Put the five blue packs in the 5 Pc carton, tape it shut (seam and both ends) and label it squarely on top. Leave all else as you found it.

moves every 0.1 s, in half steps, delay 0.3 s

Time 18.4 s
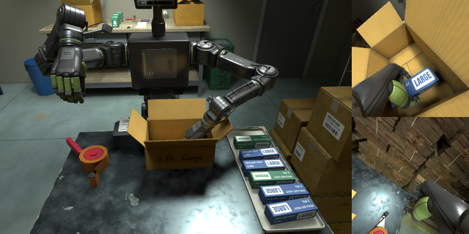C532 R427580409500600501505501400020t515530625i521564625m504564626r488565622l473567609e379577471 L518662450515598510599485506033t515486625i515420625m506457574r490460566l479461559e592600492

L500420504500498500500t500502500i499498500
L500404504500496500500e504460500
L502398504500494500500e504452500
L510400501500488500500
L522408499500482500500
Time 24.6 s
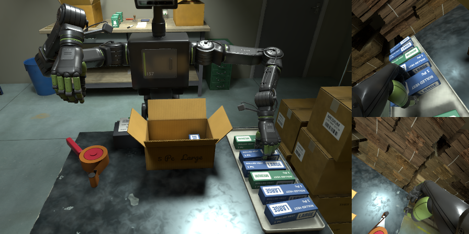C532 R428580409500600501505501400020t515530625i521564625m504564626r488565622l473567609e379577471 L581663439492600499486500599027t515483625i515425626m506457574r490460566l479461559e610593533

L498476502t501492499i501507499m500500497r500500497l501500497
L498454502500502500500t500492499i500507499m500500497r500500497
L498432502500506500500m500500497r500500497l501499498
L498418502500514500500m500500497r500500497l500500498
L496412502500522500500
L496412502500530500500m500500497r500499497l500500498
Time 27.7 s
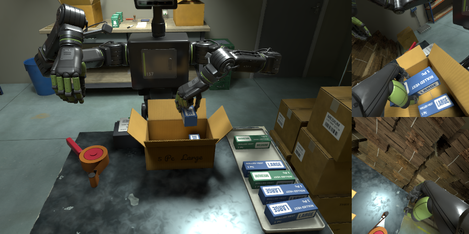C532 R427580409500600501505501400020t515530625i521564625m504564626r488565622l473567609e379577471 L505616448500600509599499511026t515482624i515426625m506455564r490459558l478459553e590583490

hold
hold
hold
hold
hold
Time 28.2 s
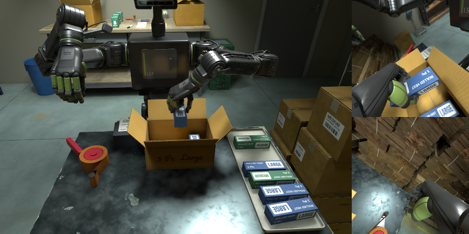C532 R427580409500600501505501400020t515530625i521564625m504564626r488565622l473567609e379577471 L500617449499600509600500506026t515482624i515426625m506455564r490459558l478459553e586584485

L502498502
L502500502
hold
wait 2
L502512502498500498500
L502534502498500496500
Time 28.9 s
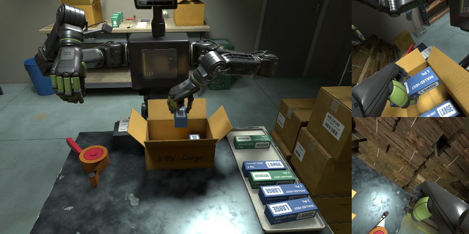C532 R427580409500600501505501400020t515530625i521564625m504564626r488565622l473567609e379577471 L500617449499600509600500506026t515482624i515426625m506455564r490459558l478459553e586584485

L500562502500500496500
L500584500500500496500e500528498
L500600500500500496500
L500604500
L500604502
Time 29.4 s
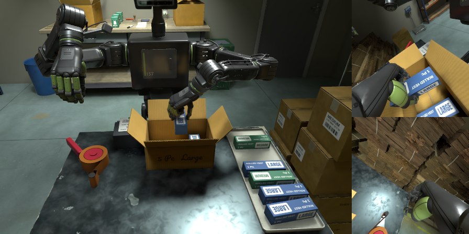C532 R427580409500600501505501400020t515530625i521564625m504564626r488565622l473567609e379577471 L501628449502600509600497506026t515482624i515426625m506455564r490459558l478459553e586587485

L500596500e496542502
L500578500e494532500
L500558502e496522500
L500536502e496518500
L500518502t499494499i501506499r500499499
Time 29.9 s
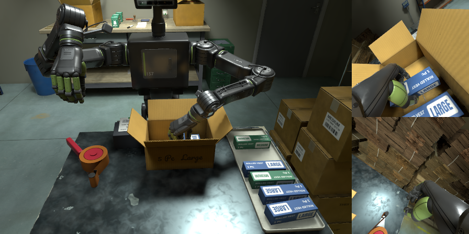C532 R427580409500600501505501400020t515530625i521564625m504564626r488565622l473567609e379577471 L501656449503600509600496506026t515482624i515426625m506455564r490459558l478459553e586599486

L500506502t500498500i501502500r500499500
Lt500501500i500499500r500501500
Lt501503500i500496500r500501500
Lt500504500i499495500
hold
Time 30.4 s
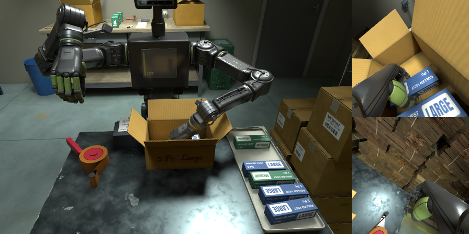C532 R427580409500600501505501400020t515530625i521564625m504564626r488565622l473567609e379577471 L501663449503600508600496506027t514483625i515426625m506455564r490458558l478459553e585603486

Li500498500
Lt500503500
hold
hold
hold
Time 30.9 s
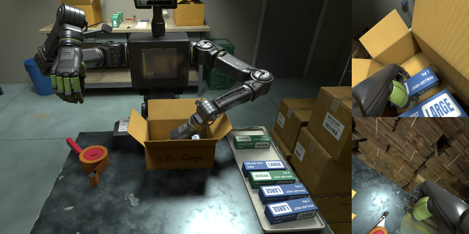C532 R427580409500600501505501400020t515530625i521564625m504564626r488565622l473567609e379577471 L501663449503600509600496506033t515486625i514421625m506455564r490459558l478459553e585603486

L500484502
L500466502
L500440502m500500502r500500501l500500501
L500420504i500499500m500501505r500502503l500500503
L500404504500498500500t500499500m500500506r500501506e508454500
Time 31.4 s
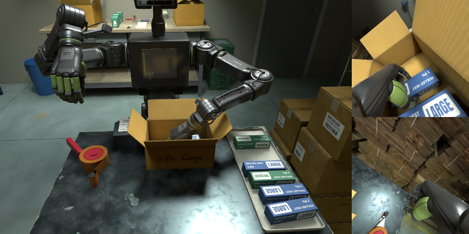C532 R427580409500600501505501400020t515530625i521564625m504564626r488565622l473567609e379577471 L501661449504600509600496506035t514488625i515421625m506455564r490459558l478459553e585603486

L502396504500494500500m500500506l500500503
L512398499500490500500m500500505l501502503
L524408495500486500500r500500502l501502503
L545428487500484500500r500500502l500500502
L567446480500482500500m500500501l500500502
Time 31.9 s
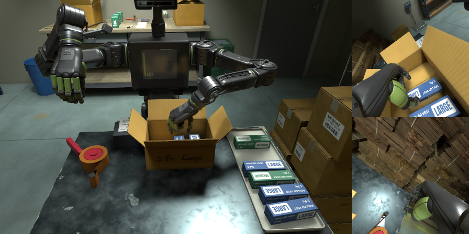C532 R427580409500600501505501400020t515530625i521564625m504564626r488565622l473567609e379577471 L501638449503600508600496509035t515488625i515420625m506456571r490460563l478459556e587593486

L585460475500482502500e537484544
L595466473498482502500r500500501
L596472470498480500500
L594476471498476500500
L591482473500474500500
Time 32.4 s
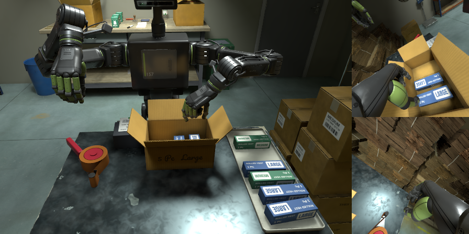C532 R427580409500600501505501400020t515530625i521564625m504564626r488565622l473567609e379577471 L518621443501600508597497525034t515487625i515420625m506456574r490460565l479461559e594586494

L587486473500470500500
L583494473498466500500e518494533
L581500475498464500500
L579504477498464500500
L577510478498464502500
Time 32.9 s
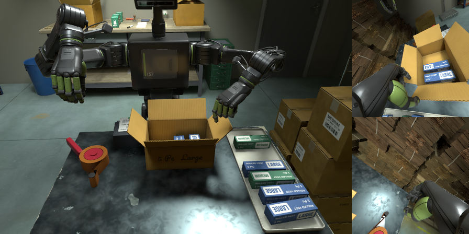C532 R427580409500600501505501400020t515530625i521564625m504564626r488565622l473567609e379577471 L543617435498600507587499549034t515487625i515420625m506456574r490460566l479461560e601585505

L575512476496464502500
L573518476498462500500
L567524478498462500500
L559530483498464502500
L547540487498464502500
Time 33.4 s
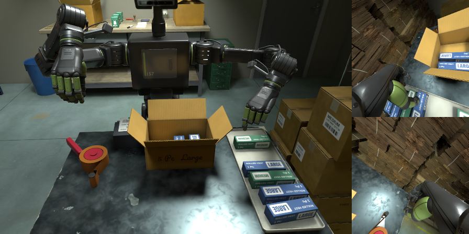C532 R427580409500600501505501400020t515530625i521564625m504564626r488565622l473567609e379577471 L567620427494600504563501578034t515487625i515420625m506456574r490460566l479461560e606587514

L537548490498462500500
L526554493498462500500
L518558495496462500500
L510560497498464500500e505504510
L504556500498464502500
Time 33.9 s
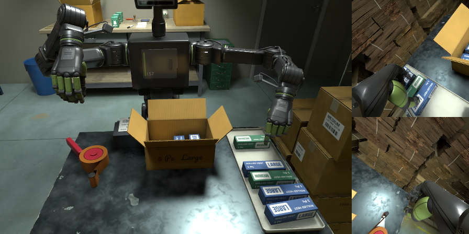C532 R428580409500600501505501400020t515530625i521564625m504564626r488565622l473567609e379577471 L579631423492600500535503593034t515487625i515420625m506456574r490460566l479461560e607589519

L502550500498466502500
L500548502498470500500
L498534502498476500500
L496520502498484500500
hold
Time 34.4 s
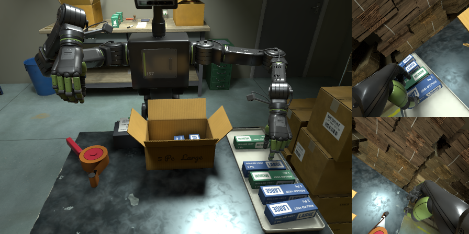C532 R428580409500600501505501400020t515530625i521564625m504564626r488565622l473567609e379577471 L581648422492600495501505600034t515487625i515420625m506456574r490460566l479461560e608592522

L498500500500498500500
hold
L498496502
L498498502
L500502500
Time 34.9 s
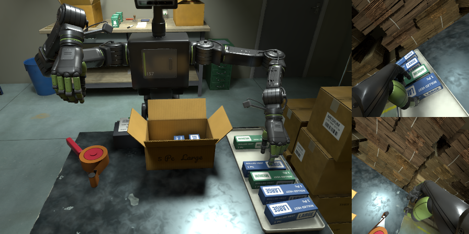C532 R428580409500600501505501400020t515530625i521564625m504564626r488565622l473567609e379577471 L581651422492599493493506600034t515487625i515420625m506456574r490460566l479461560e608592522

L500508500500502500500
L498516498502504500500
L498522496502504500500
L498520498500504500500
L500514498
L498512500
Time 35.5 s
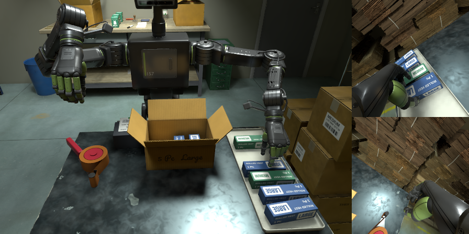C532 R428580409500600501505501400020t515530625i521564625m504564626r488565622l473567609e379577471 L581653422492599494495505600034t515487625i515420625m506456574r490460566l479461560e608593521

L498514502
L498512504
L498514506502500500500i500499500
L500516502
L500518498
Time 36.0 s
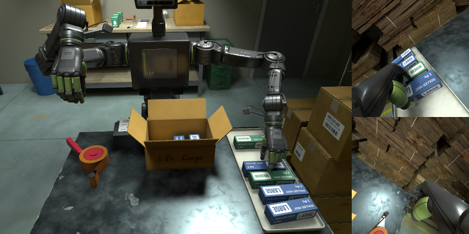C532 R427580409500600501505501400020t515530625i521564625m504564626r488565622l473567609e379577471 L581658421492599494497506600034t515487625i515420625m506456574r490460566l479461560e607594520

L500520500i501499501
L500522506
L500522508
Li500496501
hold
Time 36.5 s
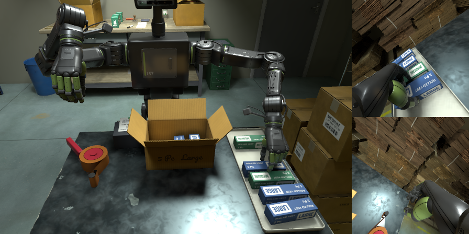C532 R427580409500600501505501400020t515530625i521564625m504564626r488565622l473567609e379577471 L581658420491599492497508600033t515487625i515422625m506456574r490460566l479461560e607595519

hold
L498512506i500496501
L498502506
L500484504i500496501
L500468502
L498460502i500500499
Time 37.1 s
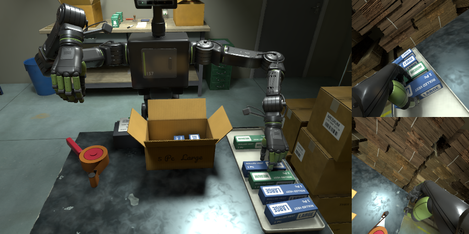C532 R427580409500600501505501400020t515530625i521564625m504564626r488565622l473567609e379577471 L581658421491599492497508600034t515487625i515420625m506456574r490460566l479461560e607595520

L496468506i500503499
L496480504
hold
hold
hold
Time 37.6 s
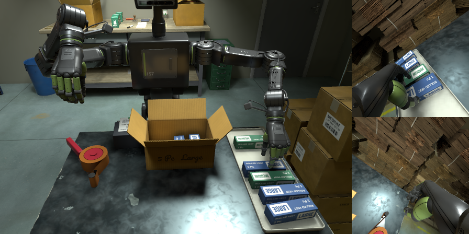C532 R427580409500600501505501400020t515530625i521564625m504564626r488565622l473567609e379577471 L581652421491599494497505600035t515487625i515418626m506456574r490460566l479461560e608593521

L500504502
L500508502
L498512500
L498516500
L498516502
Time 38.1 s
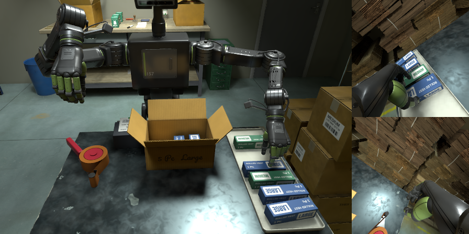C532 R427580409500600501505501400020t515530625i521564625m504564626r488565622l473567609e379577471 L581652421491599495497505600034t515487625i515419625m506456574r490460566l479461560e608593521

L498512502
L498512500
L498514502
L498512504
L498508506
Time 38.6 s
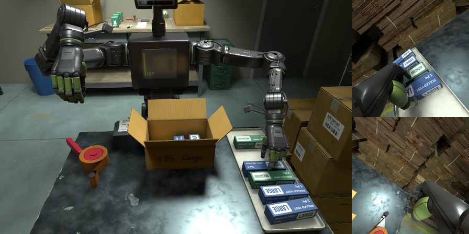C532 R428580409500600501505501400020t515530625i521564625m504564626r488565622l473567609e379577471 L581657421491599495497505600034t515487625i515419625m506456574r490460566l479461560e607594520

L500510502e498498492
L500514498e497494490
L500516500e498500492
L500518506
hold
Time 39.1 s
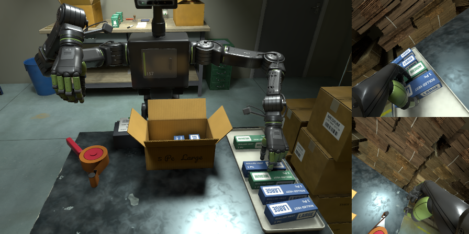C532 R427580409500600501505501400020t515530625i521564625m504564626r488565622l473567609e379577471 L581658421491599493497506600034t515487625i515419625m506456574r490460566l479461560e607594520

Lt501500500
hold
Li500498501
L500516506
L500508506i501498501
L500498506
L500482504
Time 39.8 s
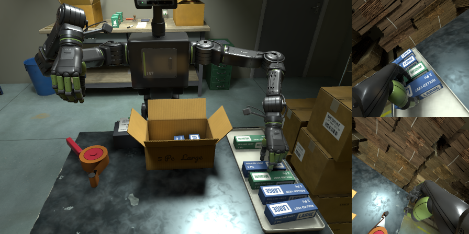C532 R427580409500600501505501400020t515530625i521564625m504564626r488565622l473567609e379577471 L581658420491599492497508600034t515487625i515420625m506456574r490460566l479461560e607594520

L498468502i500499500
L496464504i499500500
L496470504
Li500501500
L500494502
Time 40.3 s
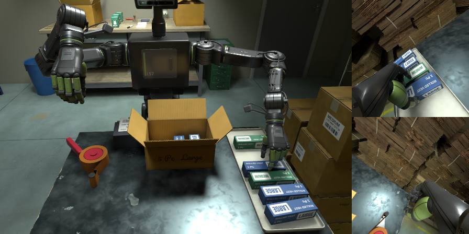C532 R428580409500600501505501400020t515530625i521564625m504564626r488565622l473567609e379577471 L581654421491599494497505600035t515487625i516418626m506456574r490460566l479461560e607593520

hold
hold
L498496502
hold
L496496502
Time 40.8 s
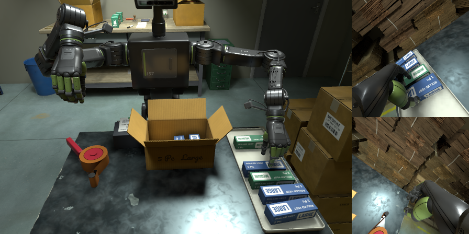C532 R428580409500600501505501400020t515530625i521564625m504564626r488565622l473567609e379577471 L581652421491599495497505600035t515487625i515419626m506456574r490460566l479461560e608592521

L496496502
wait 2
L498502500
L498508500
L498514500
L498518498
L498516498
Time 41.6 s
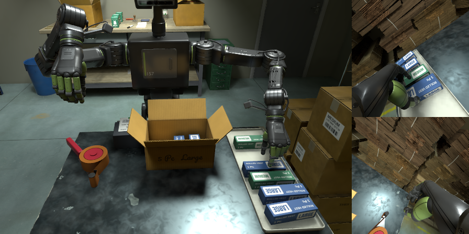C532 R428580409500600501505501400020t515530625i521564625m504564626r488565622l473567609e379577471 L581652421491599495497505600035t515487625i515419626m506456574r490460566l479461560e608592520

L498512500
L500512502
L500516502
L498512504
L498512506500500500500
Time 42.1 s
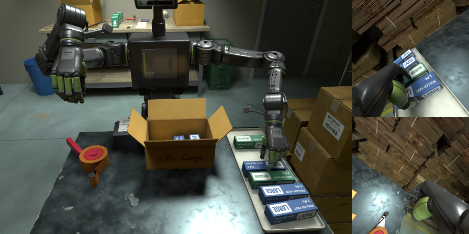C532 R428580409500600501505501400020t515530625i521564625m504564626r488565622l473567609e379577471 L581656420491599495497505600035t515487625i515419626m506456574r490460566l479461560e607594519

L498514502
L500516498i500501500
L500518500
L498520504
L498520508t499499500i499498500
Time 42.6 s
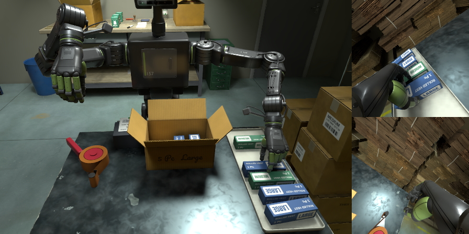C532 R427580409500600501505501400020t515530625i521564625m504564626r488565622l473567609e379577471 L581658420491599492497507600035t515487625i515419626m506456574r490460566l479461560e607594519

hold
L500520506i500498500
Lt500499500
L500518506
L500510506
